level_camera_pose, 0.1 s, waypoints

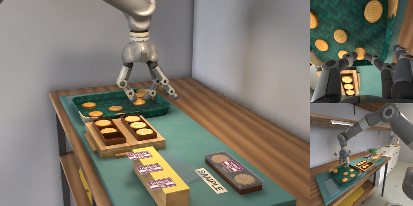R -46 388 1202, 0 100 1, 96 0 27, 18, tips 0 -23 175, 30 97 175, 0 18 177, -30 105 172. Base. Camera 467, 0 33 95, 100 0 0
R489597550500600501596500527018t500500500i500500500m500500500r500500500 B500500500

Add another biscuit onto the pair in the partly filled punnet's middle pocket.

R480592525500600500600500496003t500504499i500497502m500495499r500503498
